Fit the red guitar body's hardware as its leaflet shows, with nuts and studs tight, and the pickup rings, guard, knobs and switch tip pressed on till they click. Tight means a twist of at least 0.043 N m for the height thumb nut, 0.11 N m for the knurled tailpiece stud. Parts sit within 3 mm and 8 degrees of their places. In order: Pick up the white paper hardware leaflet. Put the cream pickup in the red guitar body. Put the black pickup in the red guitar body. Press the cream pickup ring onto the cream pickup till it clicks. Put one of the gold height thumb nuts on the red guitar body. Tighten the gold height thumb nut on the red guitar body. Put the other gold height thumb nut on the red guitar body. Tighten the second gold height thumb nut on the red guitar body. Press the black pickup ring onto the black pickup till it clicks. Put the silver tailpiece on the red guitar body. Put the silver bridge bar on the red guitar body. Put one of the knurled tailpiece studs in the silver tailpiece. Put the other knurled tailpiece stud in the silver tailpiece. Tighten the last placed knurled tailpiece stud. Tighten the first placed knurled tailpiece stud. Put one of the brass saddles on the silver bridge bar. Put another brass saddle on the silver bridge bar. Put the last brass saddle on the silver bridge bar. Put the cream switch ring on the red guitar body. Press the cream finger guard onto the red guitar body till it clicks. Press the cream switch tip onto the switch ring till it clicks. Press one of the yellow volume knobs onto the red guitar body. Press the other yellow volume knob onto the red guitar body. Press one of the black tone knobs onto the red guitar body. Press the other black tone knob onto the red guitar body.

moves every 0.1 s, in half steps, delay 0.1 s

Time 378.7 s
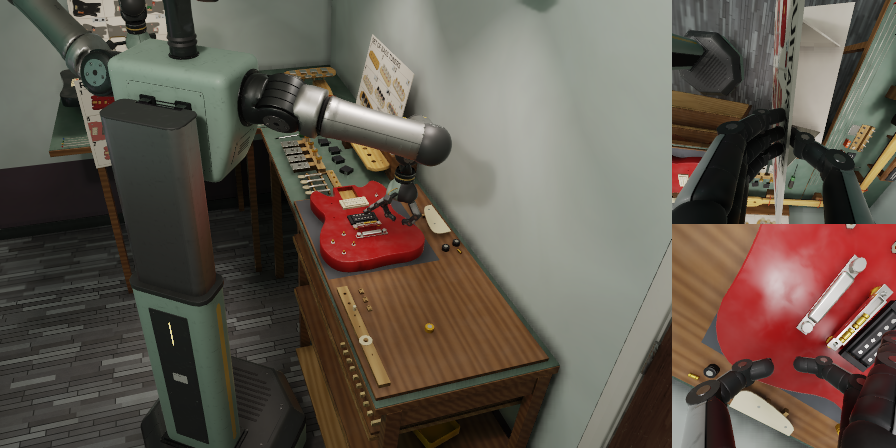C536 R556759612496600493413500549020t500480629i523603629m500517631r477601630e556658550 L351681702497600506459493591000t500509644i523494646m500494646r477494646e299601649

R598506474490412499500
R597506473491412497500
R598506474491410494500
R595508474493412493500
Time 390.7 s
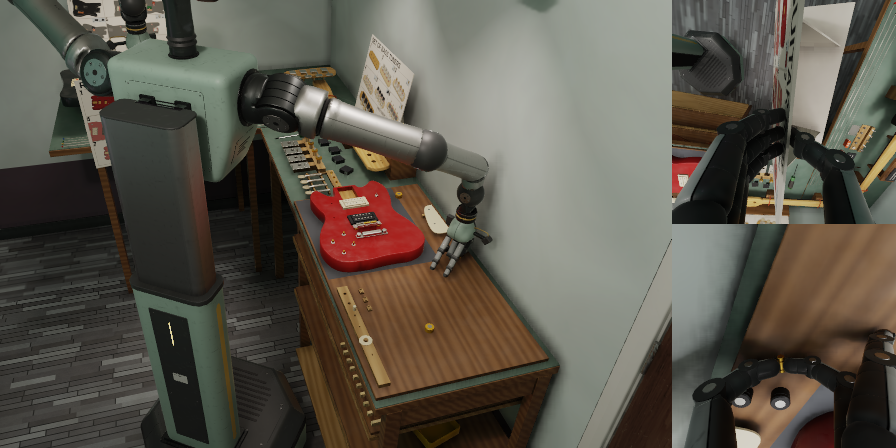C536 R599778594499600499431498428003t500487628i523597634m500507630r477597634e555663553 L351681702497600506459493591000t500509644i523494646m500494646r477494646e299601649

Ri500495504r500494505
R501496502
R501490502
R501480502
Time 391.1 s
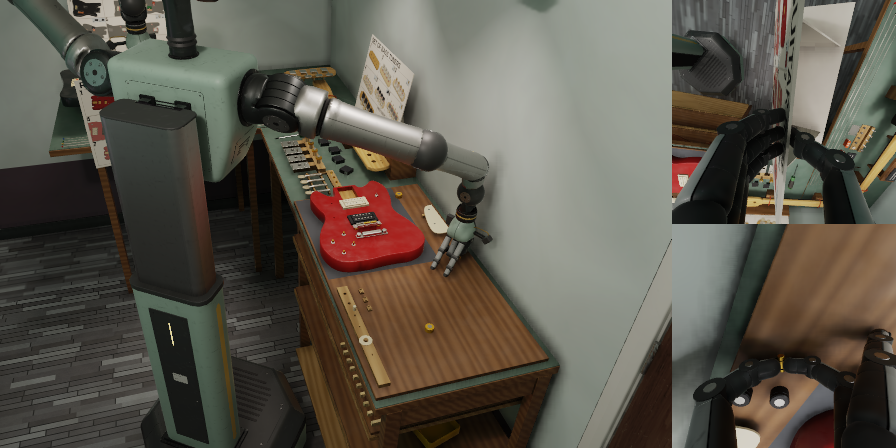C536 R599777594498600498431498428002t500487628i523594637m500507630r477593637e555663553 L351681702497600506459493591000t500509644i523494646m500494646r477494646e299601649

R499470498
R498436497
R493402500502502499500
R473404506502518499500
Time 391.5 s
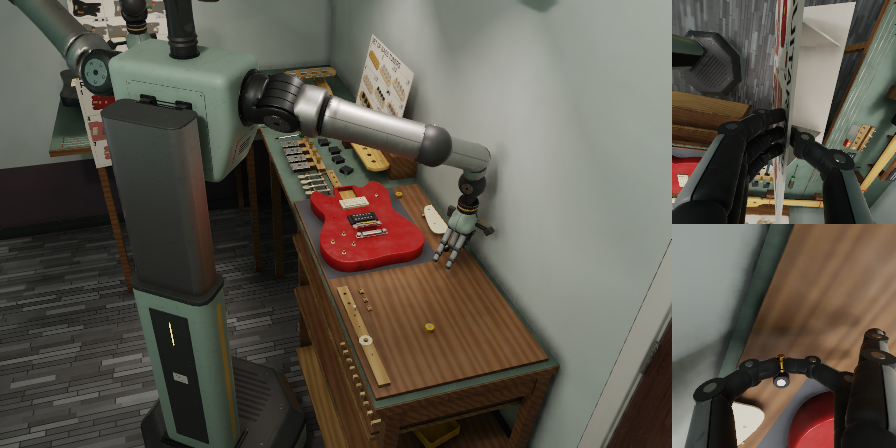C536 R599770594499600499431499428002t500487628i523592638m500507630r477590640e556658549 L351681702497600506459493591000t500509644i523494646m500494646r477494646e299601649

R448426515500538500500
R428460521498560501500
R415482527500578500500
R405496531500586500500
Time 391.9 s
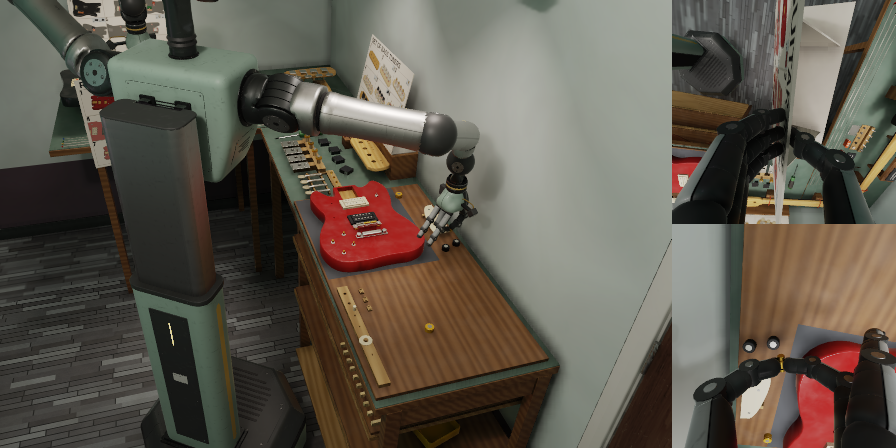C536 R587754598499600500411499455002t500487628i523592638m500507630r477590640e557647542 L351681702497600506459493591000t500509644i523494646m500494646r477494646e299601649

R401498531501588502500
R401498531501586502500
R398498531501588502500
R397500532501590502500
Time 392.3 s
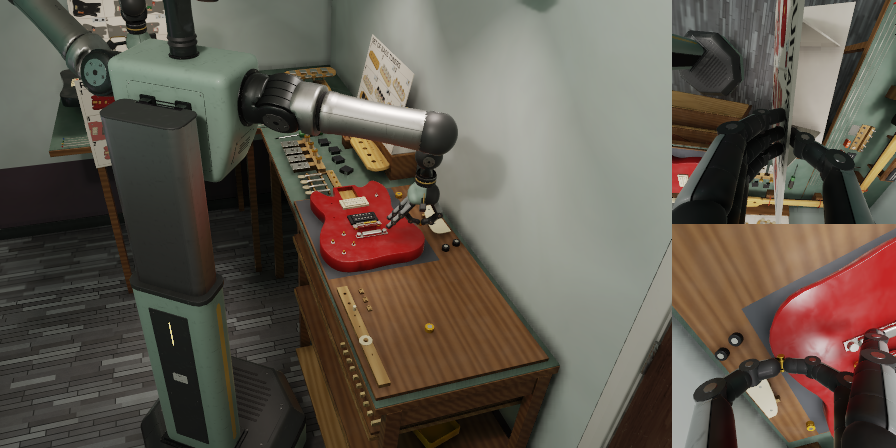C536 R568754604499600501400499510002t500487628i523592638m500507630r477590640e556646541 L351681702497600506459493591000t500509644i523494646m500494646r477494646e299601649

R398500531501588502500
R399498532501588502500
R404498532499588503500
R415500527499586503500
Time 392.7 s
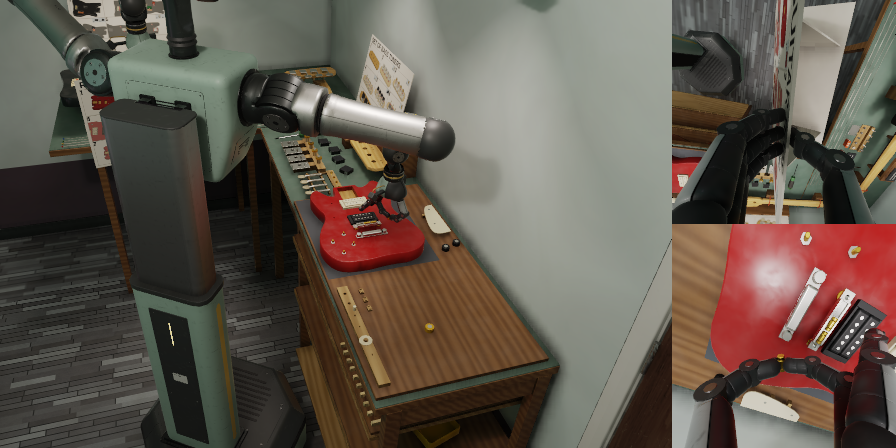C536 R544754612499600502433498574002t500487628i523592638m500507630r477590640e557652544 L351681702497600506459493591000t500509644i523494646m500494646r477494646e299601649

R426506522501580502500
R448524515500550500500e496538534
R463542510
R481532508
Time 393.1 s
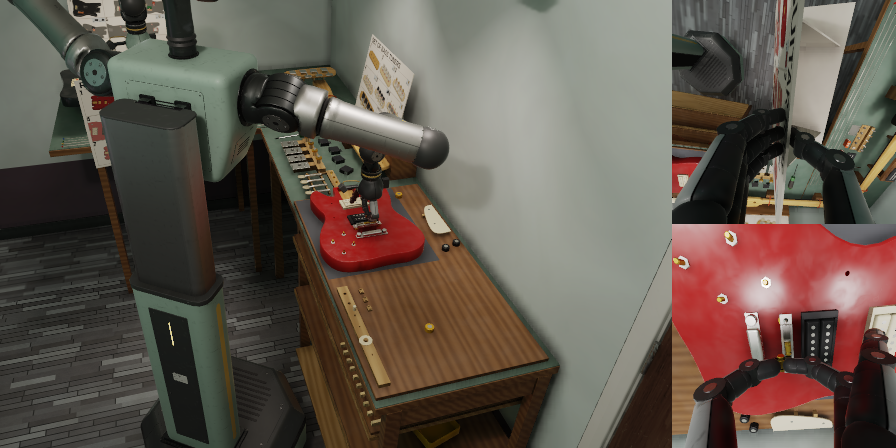C536 R529758617500600501474499597002t500487628i523592638m500507630r477590640e556661551 L351681702497600506459493591000t500509644i523494646m500494646r477494646e299601649

R493514500501500502500
hold
hold
hold
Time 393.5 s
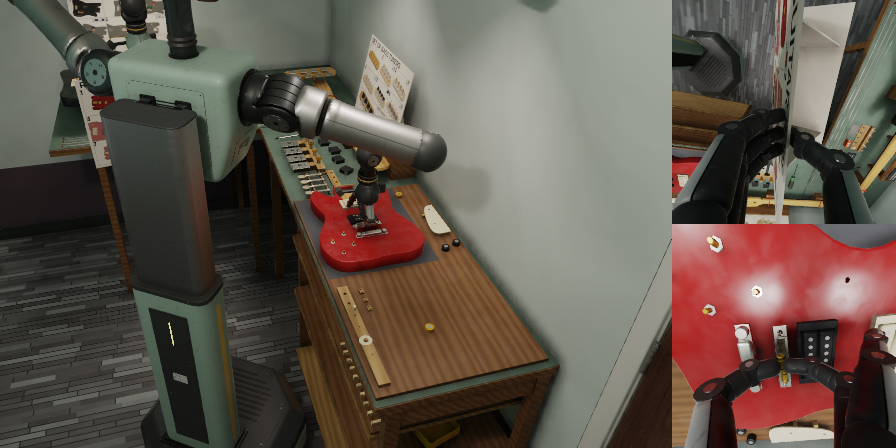C536 R528761618499600502474498597002t500487628i523592638m500507630r477590640e555664553 L351681702497600506459493591000t500509644i523494646m500494646r477494646e299601649

R501498497
R499500498501500497500t500503498
R493500497502500492500
R488502496503500486500
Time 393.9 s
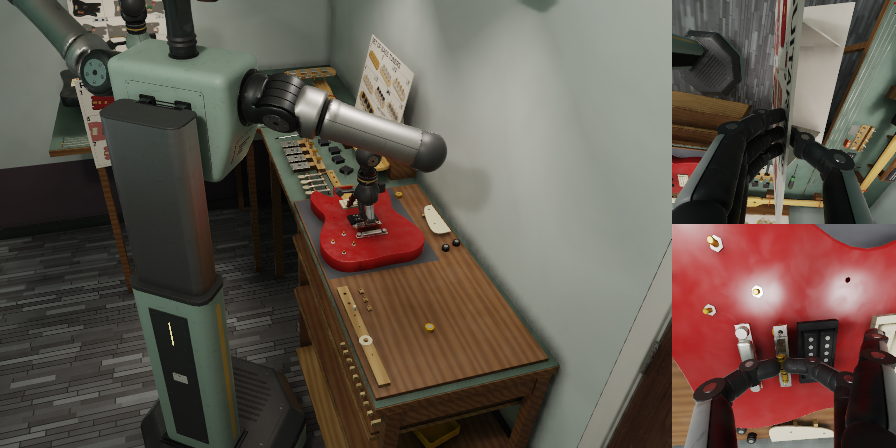C536 R528761618500600502474498597002t500487628i523592638m500507630r477590640e555664553 L351681702497600506459493591000t500509644i523494646m500494646r477494646e299601649

R486502497505500485500
R486502497505500485500
R489502498504500488500
R494506499503500491500
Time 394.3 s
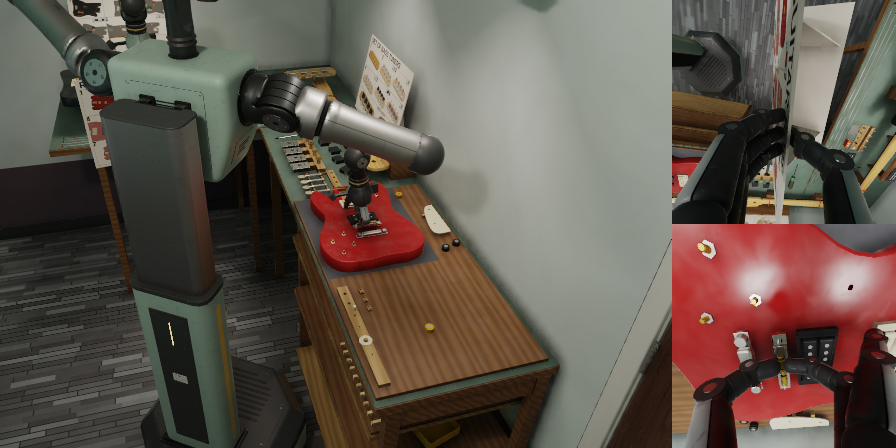C536 R525762617511599505474498597002t500487628i523592638m500507630r477590640e554667555 L351681702497600506459493591000t500509644i523494646m500494646r477494646e299601649

R499508498
R501506497
R498502497
R495500496501500502500
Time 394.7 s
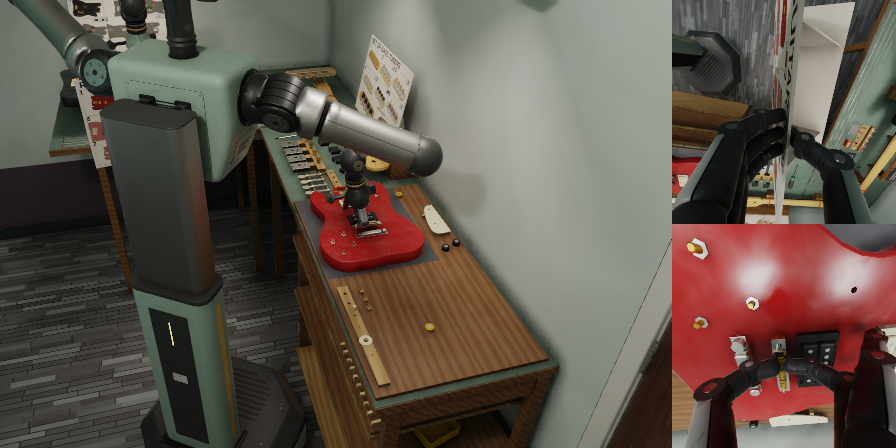C536 R525763618514599506474498597002t500487628i523592638m500507630r477590640e554669556 L351681702497600506459493591000t500509644i523494646m500494646r477494646e299601649

R495500496499500506500
R499500496495500518500
R501500497494498523500
R501498497497498517500
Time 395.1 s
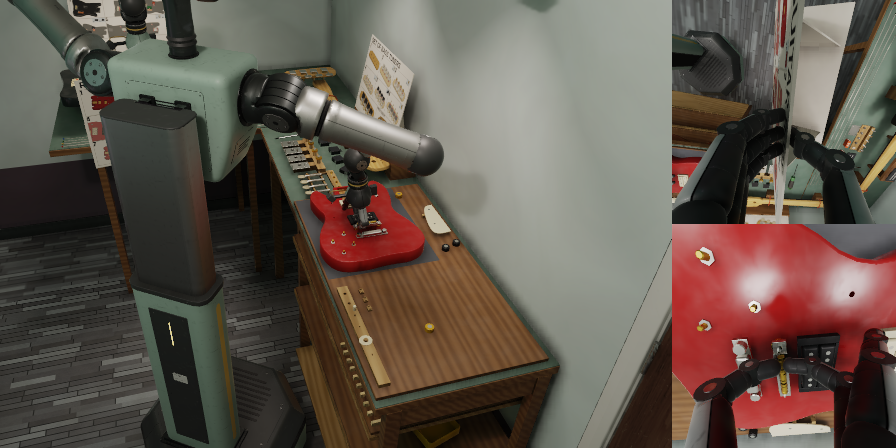C536 R524764617506600503474498597002t500487628i523592638m500507630r477590640e554668555 L351681702497600506459493591000t500509644i523494646m500494646r477494646e299601649

hold
R499498498
hold
hold
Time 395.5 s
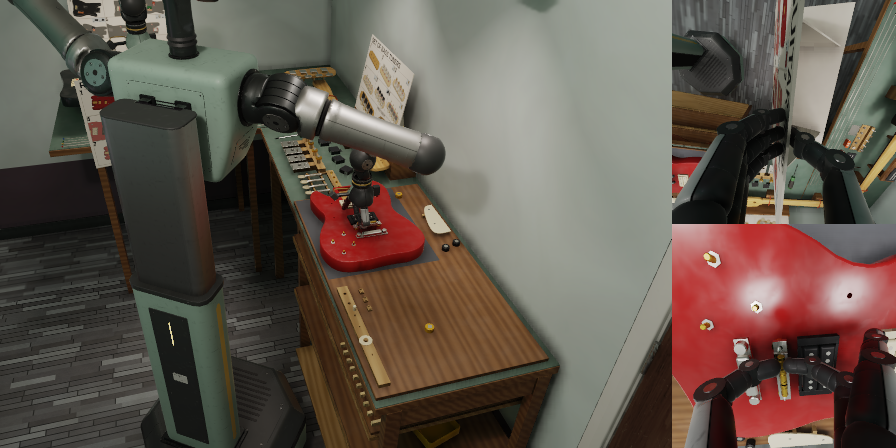C536 R524763617501600502473498596002t500487628i523592638m500507630r477590640e555666554 L351681702497600506459493591000t500509644i523494646m500494646r477494646e299601649

hold
R500500500
hold
hold
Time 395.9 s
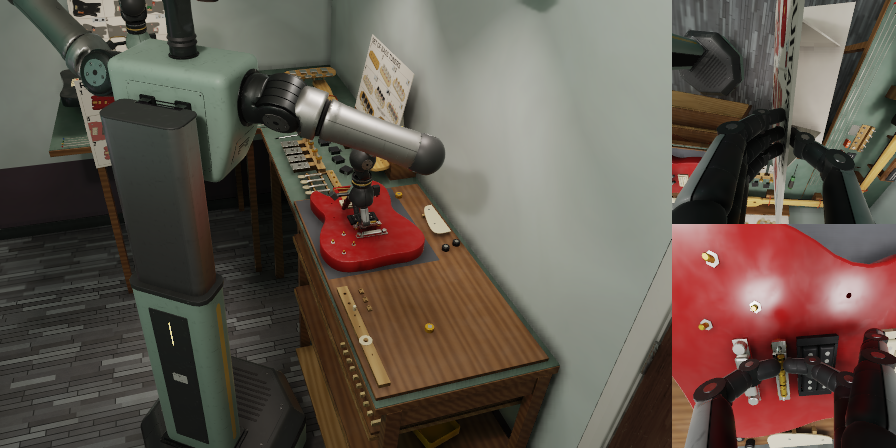C536 R524764618501600502473498596002t500487628i523592638m500507630r477590640e555667554 L351681702497600506459493591000t500509644i523494646m500494646r477494646e299601649

Rt500503499m500496499
Rt500501499m500498499
Rt500499500m500500499r500501500
Rm500501500
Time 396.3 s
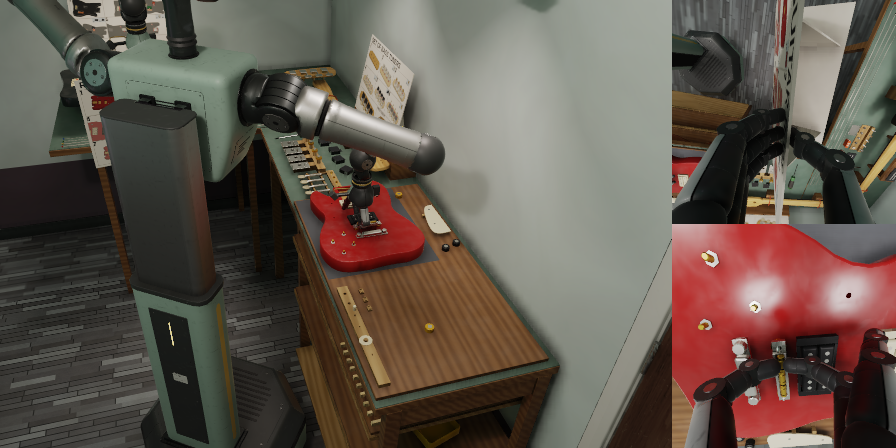C536 R524764618501600502473498596002t500487628i523592638m500507630r477589640e554667554 L351681702497600506459493591000t500509644i523494646m500494646r477494646e299601649

Rt500499500
Rt500499500m500502500r500500501
Rt500497500m500503500
Rt500494500i500502499m500507500r500502499
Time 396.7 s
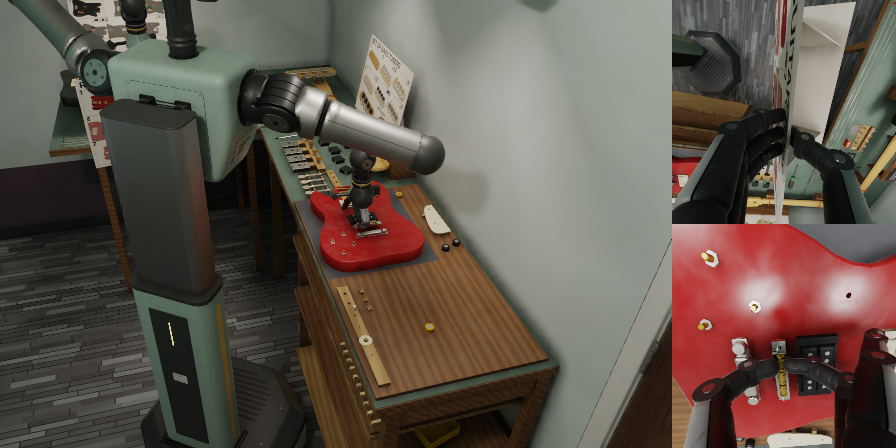C536 R524764618501600502473498596004t500486628i523592638m500508630r477590639e554667554 L351681702497600506459493591000t500509644i523494646m500494646r477494646e299601649

Rt500494500i500506495m500509500r500506495
Rt500496500i500505496r500505496
Rt500499500r500507494
Ri500510492m500502501r500508493
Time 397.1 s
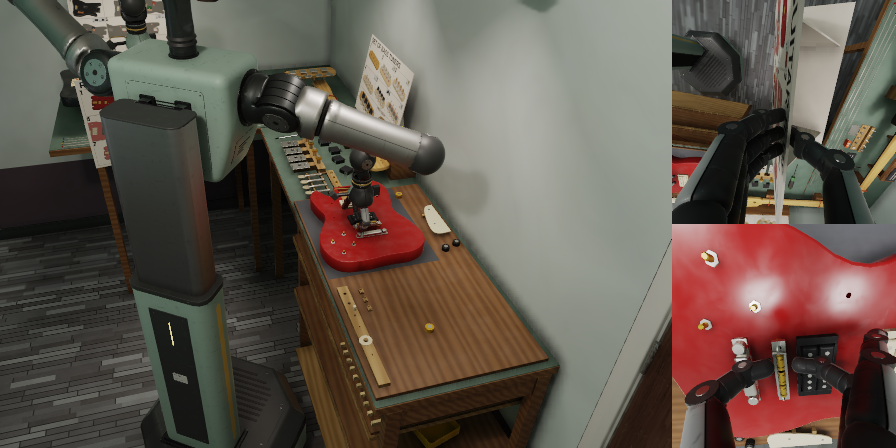C536 R524764618501600502473498596018t500481628i523593637m500516630r477594636e554667554 L351681702497600506459493591000t500509644i523494646m500494646r477494646e299601649

Rr500508494
R501496497
R501492497
R499486498
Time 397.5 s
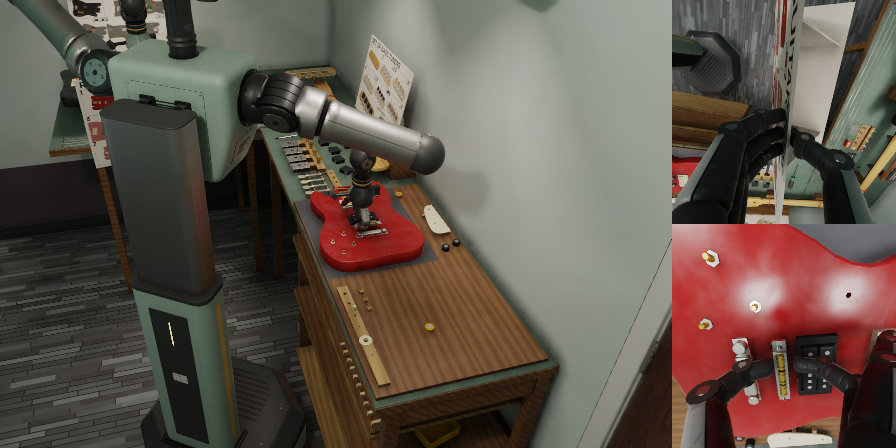C536 R524763618501600502473498596019t500481628i523601631m500518631r477602629e555666554 L351681702497600506459493591000t500509644i523494646m500494646r477494646e299601649

R499482498
R499486498
hold
hold
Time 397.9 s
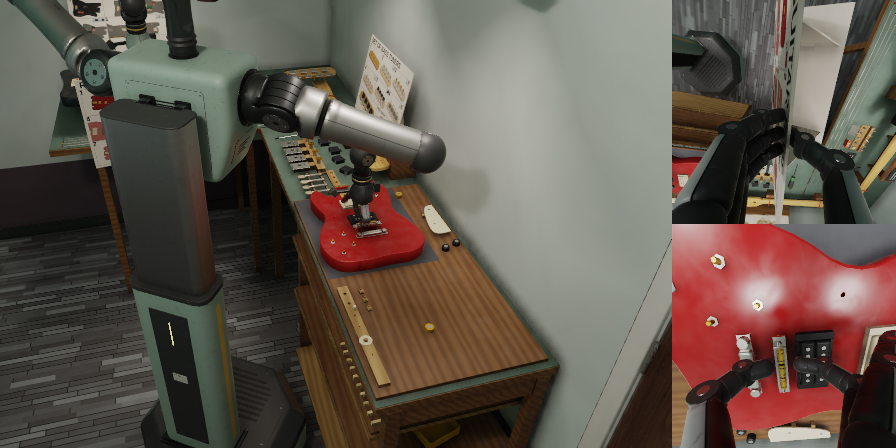C536 R524761618501600503473498596019t500481628i523602630m500518631r477603629e555665554 L351681702497600506459493591000t500509644i523494646m500494646r477494646e299601649

R501494497t500499501
R501488497t500496501m500504500
R499486498t500493501m500508500
R499486491500498500500t500490500m500510500
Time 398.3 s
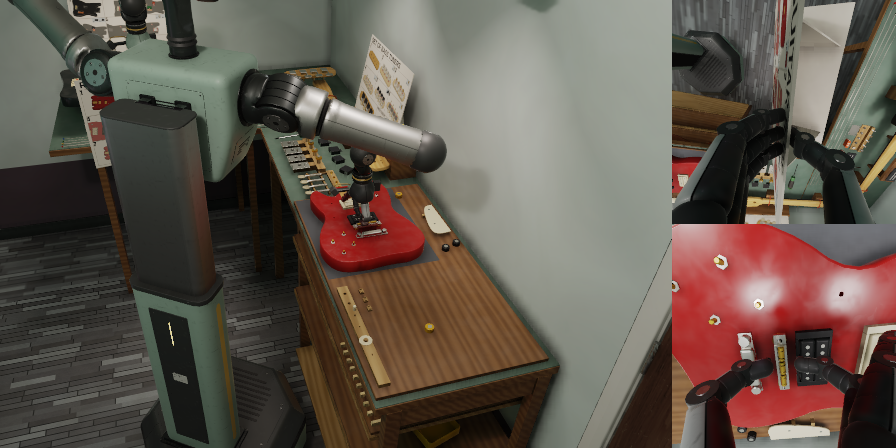C536 R524759617501600502473498596023t500479629i523602630m500520631r477603629e555665554 L351681702497600506459493591000t500509644i523494646m500494646r477494646e299601649

R498490453500482500500t500490501m500509500
R498496413499466498500
R496504383500454500500
R494508375498450501500t500498500
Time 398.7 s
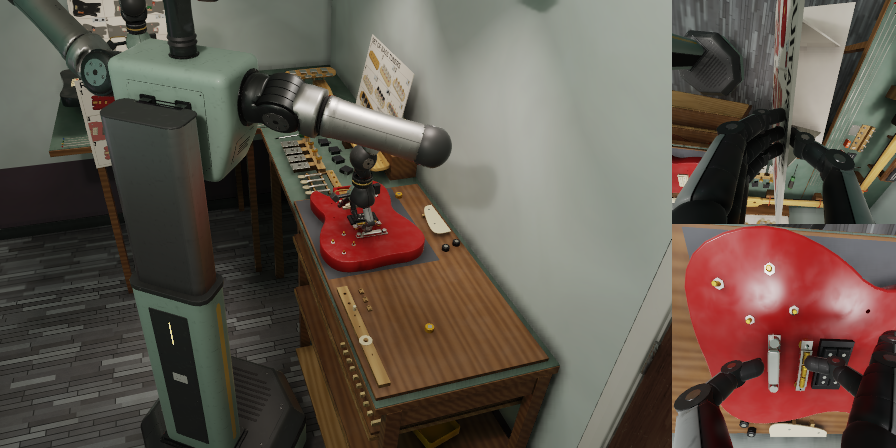C536 R524758608501600502461498592042t500470630i523602630m500529631r477603629e556658547 L351681703497600506459493591000t500509644i523494646m500494646r477494646e299601649

R496510376498450501500t500499499
R496512373498450501500t500500499
R496512376500450500500
R495510379501450502500
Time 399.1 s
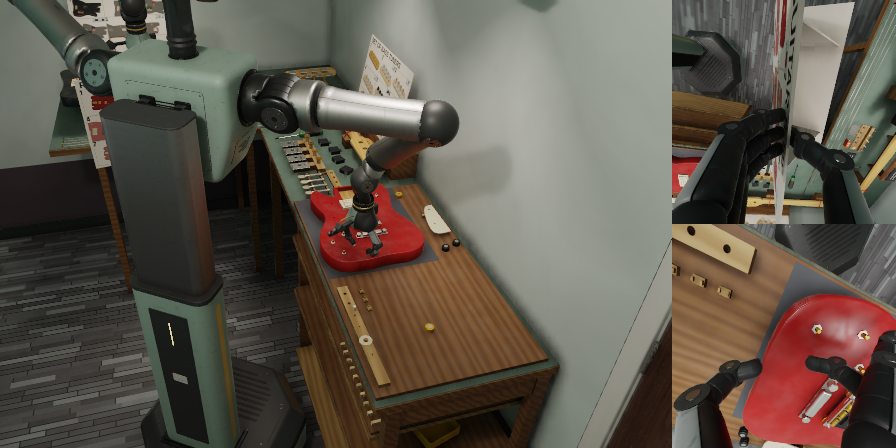C536 R524760578500600501427499569044t500468629i523602630m500530631r477603629e555637534 L351681702497600506459493591000t500509644i523494646m500494646r477494646e299601649

R496510376501448502500
R497510378500450500500e488452489
R496512376500450500500
R497512378500450500500
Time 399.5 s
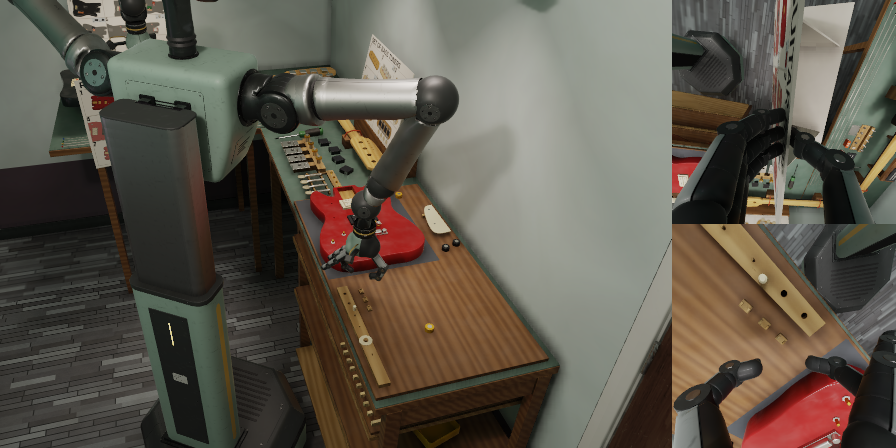C536 R523763551500600500407500537044t500468629i523602630m500530631r477603629e552622531 L351681702497600506459493591000t500509644i523494646m500494646r477494646e299601649

R499512379500450500500
R498512380502448499500
R496512381502446499500
R497514385502444499500
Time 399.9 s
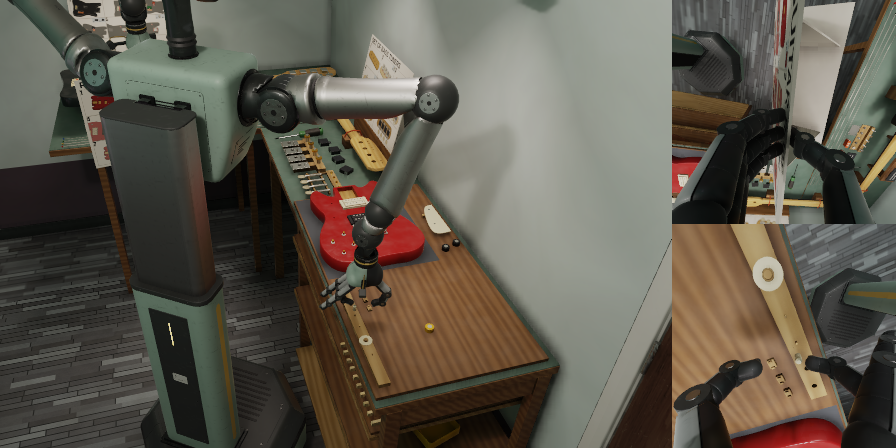C536 R523765525500600500400500499044t500468629i523602630m500530631r477603629e552622531 L351681702497600506459493591000t500509644i523494646m500494646r477494646e299601649

R496520407500460500500
R497522437500482500500
R498514468
R498504489
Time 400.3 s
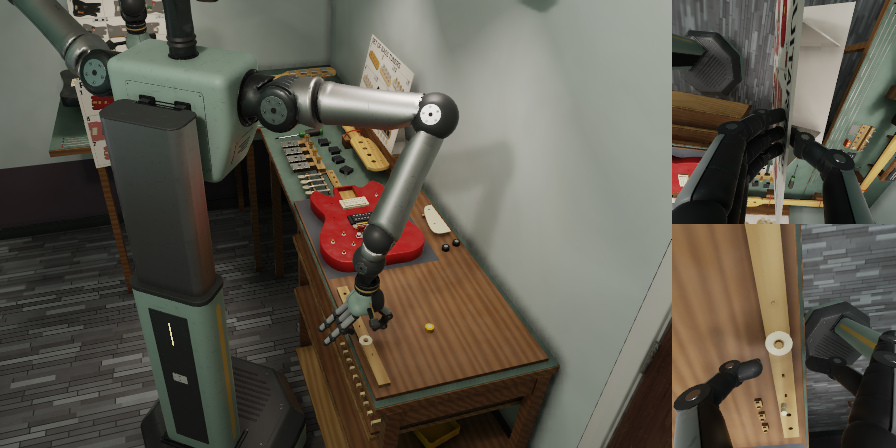C536 R522769508500600500403500475044t500468629i523602630m500530631r477603629e553631530 L351681702497600506459493591000t500509644i523494646m500494646r477494646e299601649

R499500498499500498500
hold
hold
R504502495
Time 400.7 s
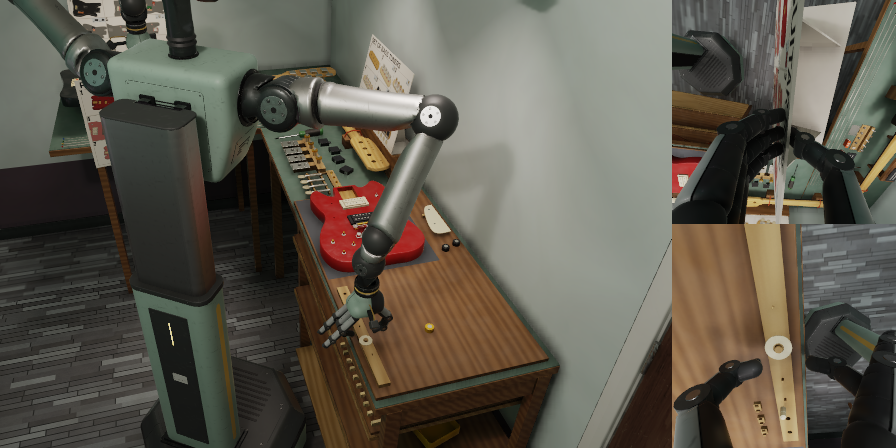C536 R522769507500600500403500474044t500468629i523602630m500530631r477602629e553632530 L351681702497600506459493591000t500509644i523494646m500494646r477494646e299601649

R509506492
R507508493
R502510496
R499514498
